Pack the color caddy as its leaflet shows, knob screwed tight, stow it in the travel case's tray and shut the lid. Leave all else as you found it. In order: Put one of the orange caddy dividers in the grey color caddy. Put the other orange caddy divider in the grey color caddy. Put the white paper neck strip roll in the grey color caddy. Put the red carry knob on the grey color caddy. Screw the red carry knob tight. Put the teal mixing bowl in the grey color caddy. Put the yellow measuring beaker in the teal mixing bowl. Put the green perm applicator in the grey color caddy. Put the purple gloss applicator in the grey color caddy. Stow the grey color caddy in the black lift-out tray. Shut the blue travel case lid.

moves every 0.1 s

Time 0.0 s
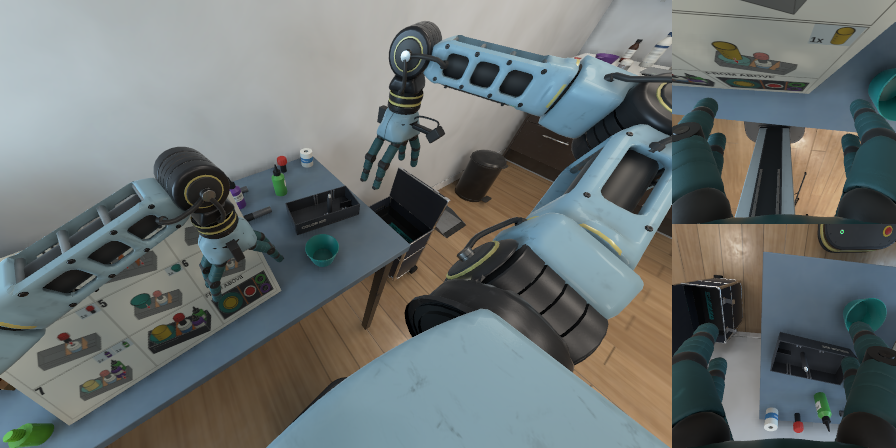C548 R533576361500600500424500435112t519434631i519566631m481566631r481434631e593531315 L456599308500600500576500565112t519566631i519434631m481434631r481566631e410559248 E460548

R500499498 L500499499t500499500i500501500m500501500r500499500
L500492498t500488500i500512500m500512500r500488500
L499481496e498481500
Re499500501 L493471486t500489500i500511500m500511500r500489500e489469491
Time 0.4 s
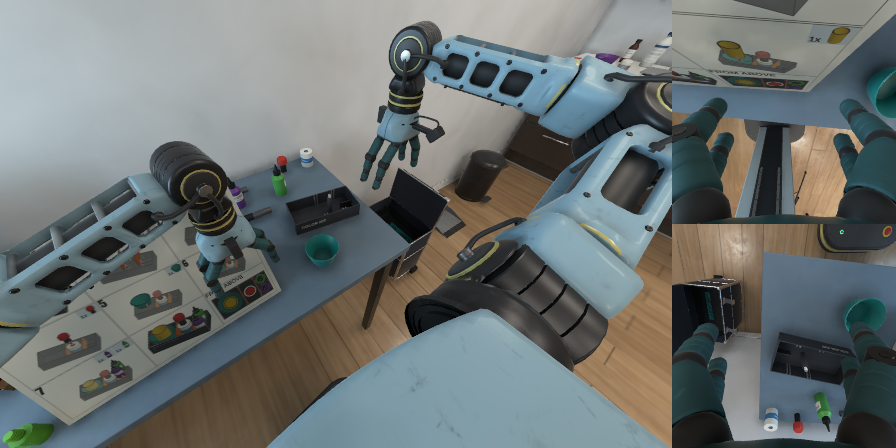C548 R533576361500600500424500435112t519434631i519566631m481566631r481434631e593531314 L456596307500600500576500565096t519555631i519444631m481444631r481556631e410557248 E460548

L484467472t500489500i500511500m500511500r500489500e477463479
L475470456t500489500i500511500m500511500r500489500e467465465
L468478444t500489500i500511500m500511500r500489500e461474453
L464485437t500490500i500511500m500511500r500489500e460485445
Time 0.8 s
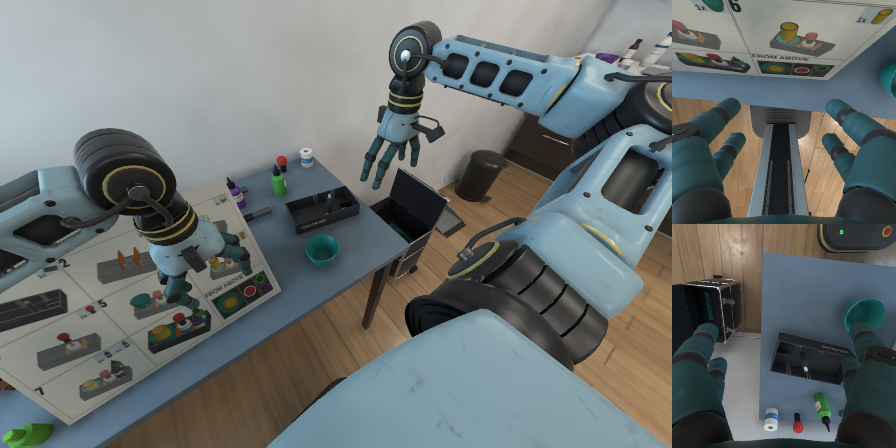C548 R533576361500600500424500435112t519434631i519566631m481566631r481434631e593531315 L448588295500600501576499565072t519543631i519455631m481455631r481545631e401547239 E460548

L463489435t500496500i500506500m500506500r500493500e462496440
L462490434t500483498i500525497m500525497r500475497
L462490434t500496499i500506499m500506499r500494499
L463490434t500483497i500525495m500525495r500475495
